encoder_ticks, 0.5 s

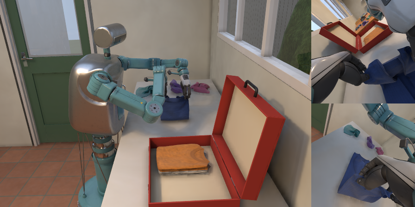R joints 69 12 -56 114 62 -90 9, 404 51 163, -1 -3 -100, 26 97 -3, 1, tips 16 40 123, 21 56 125, 4 56 124. L joints 87 32 -71 90 94 -62 -23, 551 52 164, 2 -8 -100, -26 96 -8, 1, tips 17 -41 123, 23 -57 126, 5 -57 125. Torso joints 238. Base. Camera 412 -1470 749, -3 92 -38, 100 2 -5
2834,2181,1413,3346,2752,1027,2148,1,16,40,123,21,56,125,4,56,124,3038,2418,1239,3067,3113,1343,1785,1,17,-41,123,23,-57,126,5,-57,125,238,0,0,2048

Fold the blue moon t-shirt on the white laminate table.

2833,2185,1415,3349,2753,1027,2147,0,17,55,116,20,44,120,4,51,122,3039,2415,1238,3066,3111,1343,1787,0,17,-57,116,21,-42,120,5,-52,123,238,-1,116,2046
